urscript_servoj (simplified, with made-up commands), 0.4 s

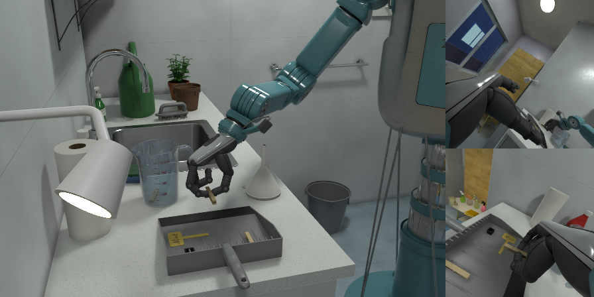R joints 20 33 -6 85 11 -60 61, 554 -440 63, 26 19 -95, 66 -75 4, 0, tips 18 35 106, 19 54 108, 7 45 63. L joints 7 40 -44 106 17 20 91, 394 54 187, 8 -100 0, -96 -8 -25, 96, tips 15 12 123, 21 -106 124, 4 -106 125. Torso joints 354. Camera 1185 -70 460, -82 -44 -36, -47 88 -1
right: servoj([0.3408, 0.5730, -0.0975, 1.4845, 0.2005, -1.0452, 1.0700])
right: rq_move(255)
right: set_thumb([0.018, 0.035, 0.106])
right: set_index([0.019, 0.054, 0.108])
right: set_middle([0.007, 0.045, 0.063])
left: servoj([0.1209, 0.6990, -0.7695, 1.8541, 0.2976, 0.3569, 1.5802])
left: rq_move(0)
left: set_thumb([0.015, 0.012, 0.123])
left: set_index([0.021, -0.106, 0.124])
left: set_middle([0.004, -0.106, 0.125])
set_torso([0.354])

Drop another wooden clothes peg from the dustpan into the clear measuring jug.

right: servoj([0.3236, 0.6612, 0.0247, 1.6102, 0.2088, -1.2099, 1.1220])
right: rq_move(254)
right: set_thumb([0.019, 0.040, 0.103])
right: set_index([0.020, 0.049, 0.105])
